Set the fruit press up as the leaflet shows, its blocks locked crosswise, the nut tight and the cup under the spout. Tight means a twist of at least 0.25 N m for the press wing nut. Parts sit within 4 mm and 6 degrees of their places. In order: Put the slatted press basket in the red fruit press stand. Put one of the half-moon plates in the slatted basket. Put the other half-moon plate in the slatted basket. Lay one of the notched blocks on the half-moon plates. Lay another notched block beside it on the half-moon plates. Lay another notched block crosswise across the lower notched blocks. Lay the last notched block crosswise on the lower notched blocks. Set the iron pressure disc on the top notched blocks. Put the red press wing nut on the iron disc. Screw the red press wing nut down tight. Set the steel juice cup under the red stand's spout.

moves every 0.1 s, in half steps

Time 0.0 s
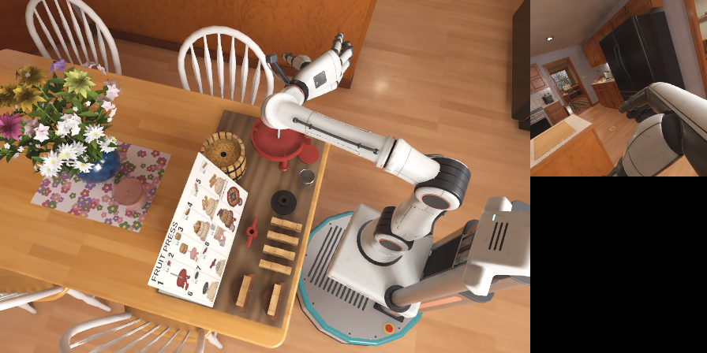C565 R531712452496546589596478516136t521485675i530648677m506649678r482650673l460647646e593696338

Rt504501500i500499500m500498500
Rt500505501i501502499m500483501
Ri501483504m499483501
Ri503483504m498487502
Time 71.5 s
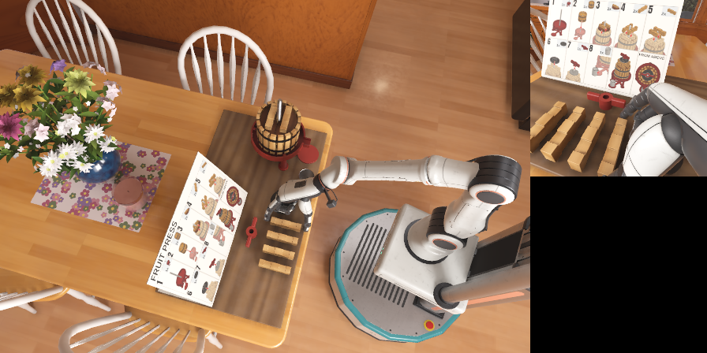C565 R512820355484586452405499530079t522498676i521635678m509562605r486557593l470555585e631707344

Rt500513500i500488500
Rt500503501i500498501
Rt500508501i501492501m500500497r500500497l500501497
Rt500514501i501486501m500499495r500500496l501500496
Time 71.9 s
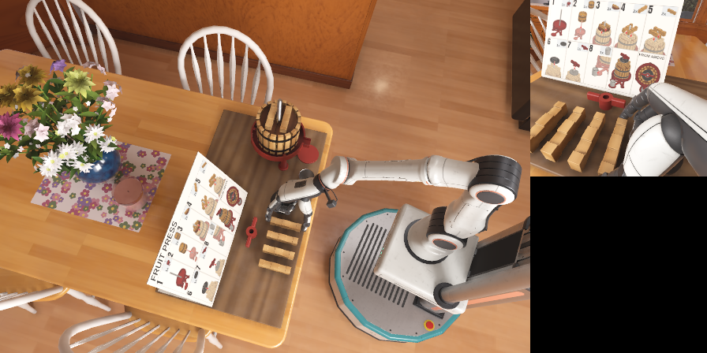C565 R512820355484586452405499530072t521503677i521631678m509562605r486557593l470556584e631707344

Rt500515501i501485501r500500496l501500496
R501496502t501517501i501484501m500500495r500500496l501501496
R501482502m500500495r500500496l501501496
R504462503t501516500r499501496
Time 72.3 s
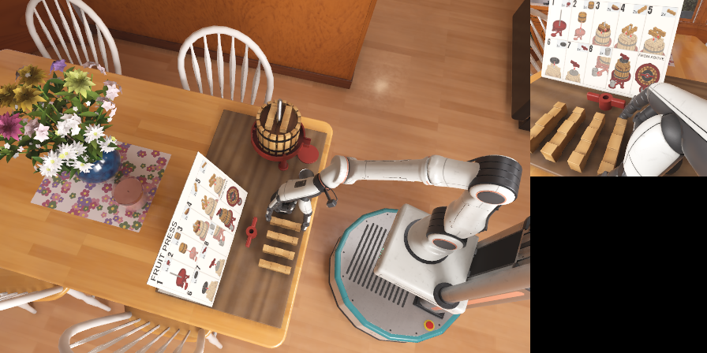C565 R512819355484586452405499530070t522504677i522630678m509561598r486557587l470557578e632707344

R510438513m500500496r499501496l500501497
R515418526m500500496r499501496l500500497
R519406538i500484501m500500496r500501496l500501497
R521404546m500501496l500501497
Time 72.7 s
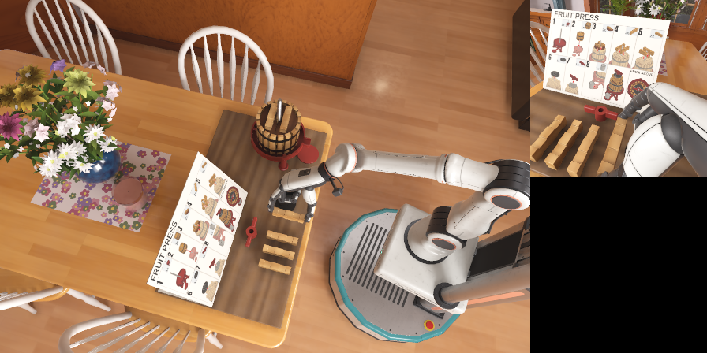C565 R514803360483586452405498530070t522504677i522630678m509561592r486558582l470557575e640706340

R522404552
R522406556m500502498r499502498l500501499
R521408559
R521408562
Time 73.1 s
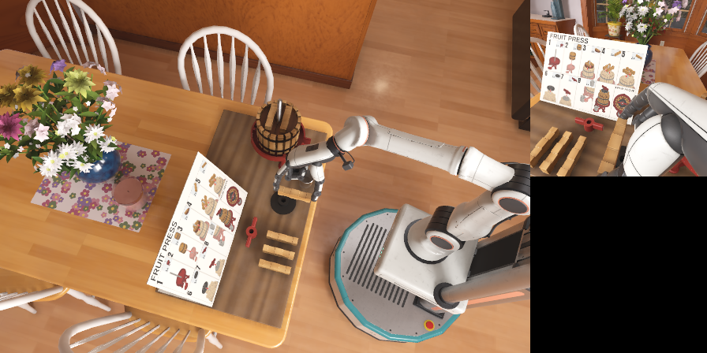C565 R519783372483586452405498531071t522504677i521630678m509563589r486559580l469559573e644706337

R518412565497498499500r500502499
R517414568
R516416574497498499500
R515418576497498499500
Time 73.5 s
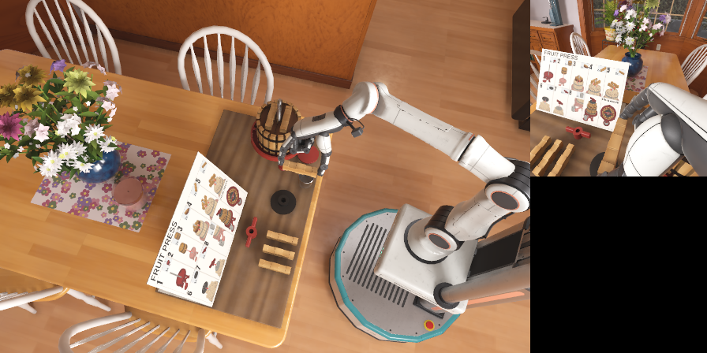C565 R522766384483586451405498530071t522504677i521630678m509563589r486561579l469559572e640706340

R513422580496498500500
R509426582496498500500
R505430587496498500500
R502434590494498501500
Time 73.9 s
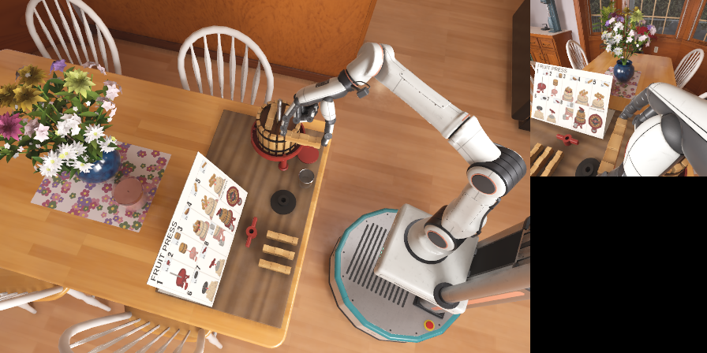C565 R524747404483584449404499529071t522504677i521630678m509563589r486561579l469559572e632708351

R498442595494498501500
R494452597494498501500
R487468592494498501500
R483480585495500503500
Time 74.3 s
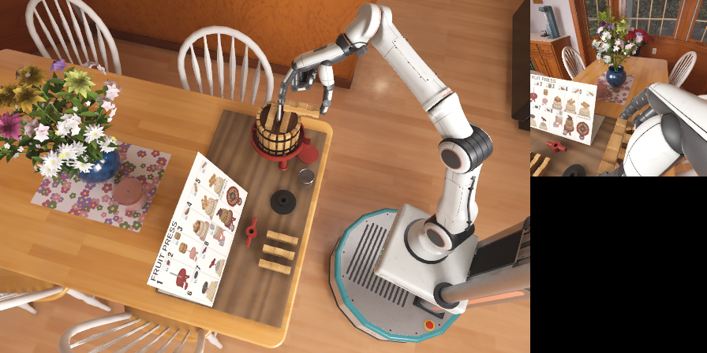C565 R523737425484582445404500528071t522504677i521630678m509563589r486561579l469559572e621715371

R478496576495500503500
R476510568495500503500
R473524563493500504500
R471538555493500504500
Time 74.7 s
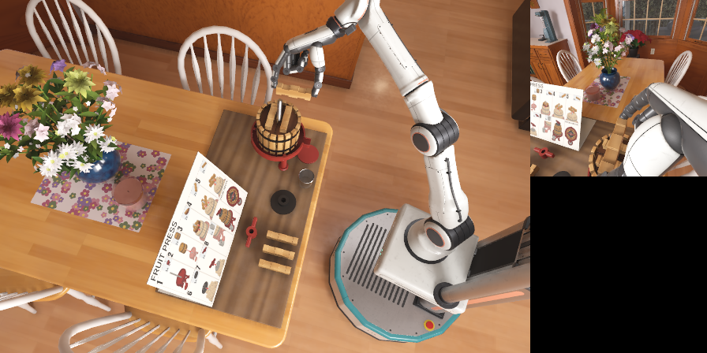C565 R517738440483580442404499528071t522504677i521630678m509563589r486561579l469559572e611729390

R464564543493498504500
R461584529495498503500
R467590507495500503500
R480576488
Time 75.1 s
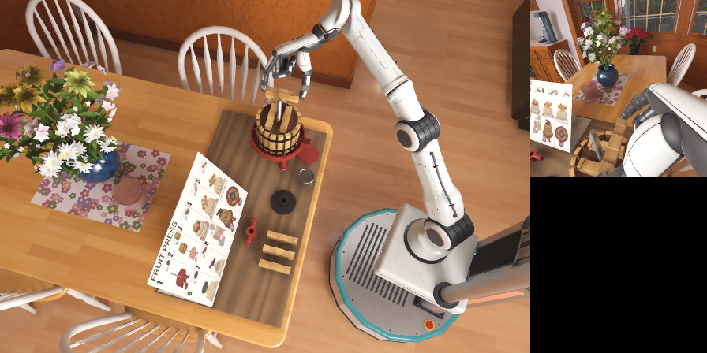C565 R510754446483577438404500527071t522504677i521630678m509563589r486561579l469559572e606737396

R489558481
R496538484
R500516491
hold
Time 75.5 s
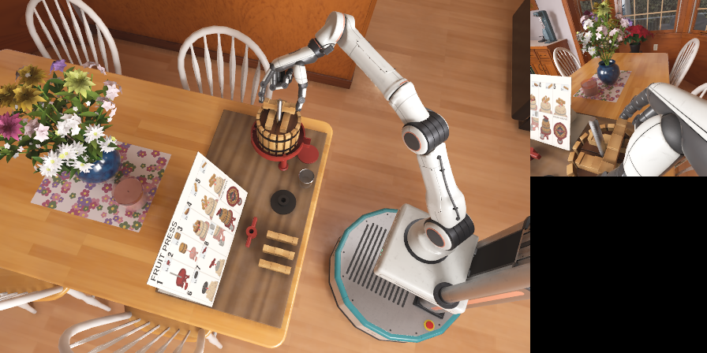C565 R508764443481576438404499527071t522504677i521630678m509563589r486561579l469559572e608732391

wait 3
R501498497
Rt499515501i501484501
R501496497
hold
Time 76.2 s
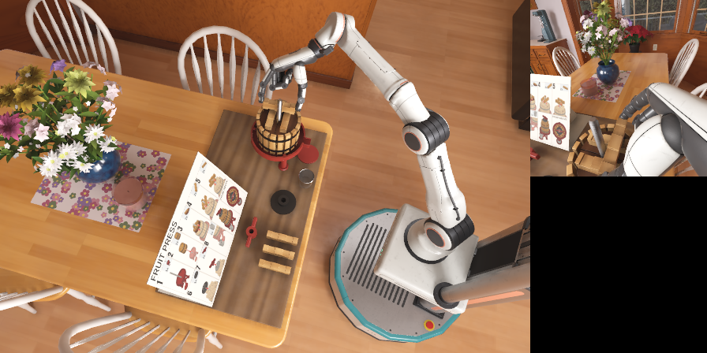C565 R508764443481577438404499527071t521504677i521630678m509563589r486561579l469559572e608732391

hold
R509502495502498508500t501516500
R515506494503498514500
R514504497501498511500
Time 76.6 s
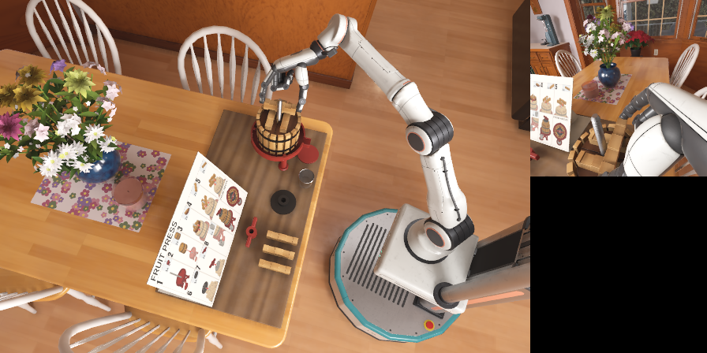C565 R509764443478576439404493526071t520504677i521630678m509563589r486561579l469559572e611729389

R506504499
R500506500
R499506498
R502502499
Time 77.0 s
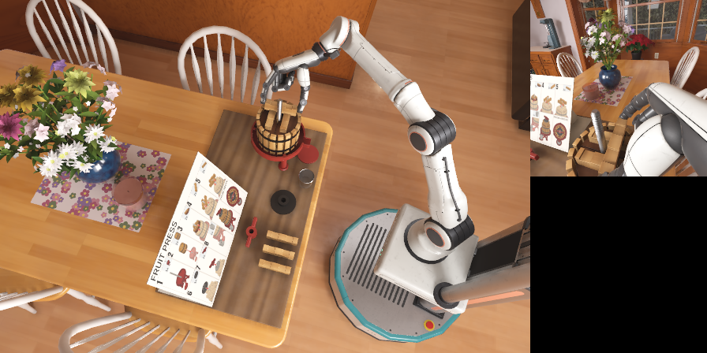C565 R510766443477576439404492526071t521504677i521630678m509563589r486561579l469559572e611729389

R503498498
hold
R502498499
R497500499498500492500
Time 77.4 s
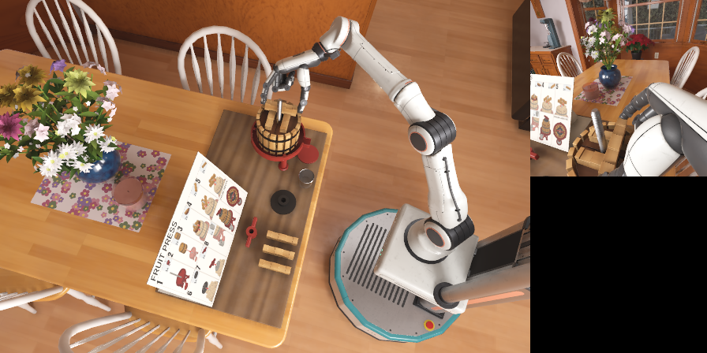C565 R510766443477576439404492526071t521504677i521630678m509563589r486561579l469559572e611729389

R494500501497500486500
R496500500499500489500t502516501
R501498502500500496500
R503498501
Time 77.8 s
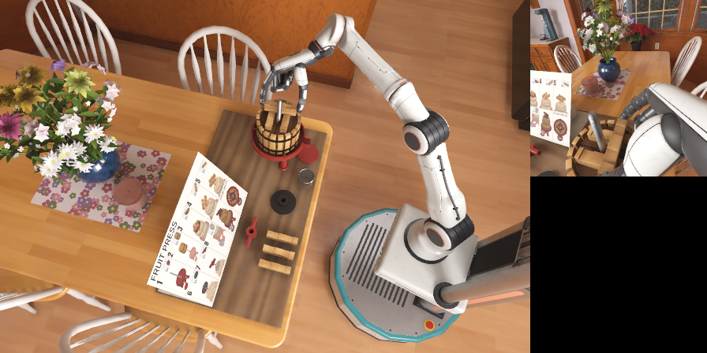C565 R509766443483576438403500526071t521504677i521630678m509563589r486561579l469559572e608732391

hold
hold
hold
R502500499
R502502499503500501500
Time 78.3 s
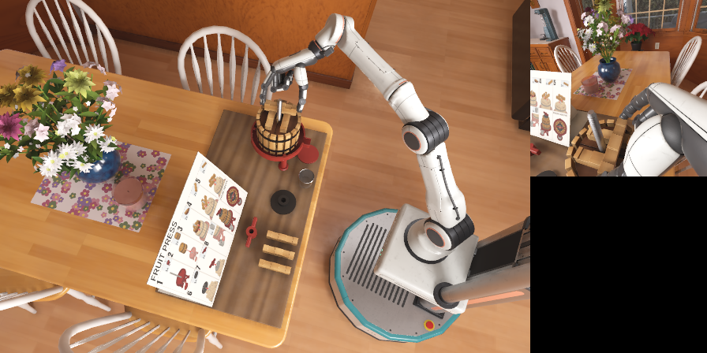C565 R509767443483577438403499526071t522504677i521630678m509563589r486561579l469559572e608732392

R501500497511500499500
R501498493518500495500
R499498489522500495500
R499500489520500496500
